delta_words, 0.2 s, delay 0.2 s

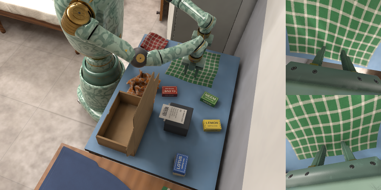R 259 1041 854, -1 100 -1, 94 1 -35, 44. L 325 1041 1024, -1 100 0, -94 -1 35, 44. Base. Camera 1063, 0 83 56, 100 0 0

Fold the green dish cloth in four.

R right 1 tipaway 0 L right 2 down 1 near 1 tipaway 0 B500500500
